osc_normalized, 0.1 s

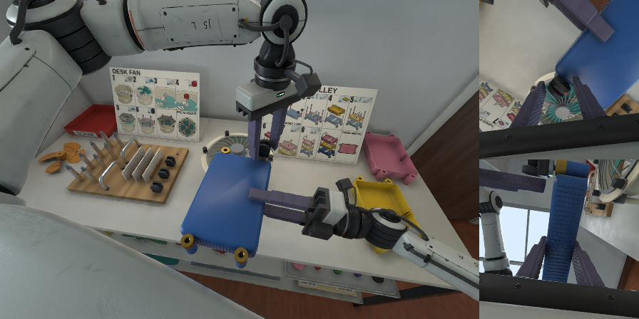R 343 81 233, -16 99 -1, 0 -1 -100, 44. L 461 101 283, -1 -1 -100, -85 53 0, 52. Base. Head 23 48. Camera 143 31 597, 62 26 -74, 39 -92 0

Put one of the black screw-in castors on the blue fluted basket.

[-0.002, 0.018, -0.002, 0.000, 0.005, -0.039, 0.45, 0.000, 0.000, 0.000, 0.004, 0.002, 0.315, 0.19, 0.000, 0.000, 0.000, 0.000, 0.000]
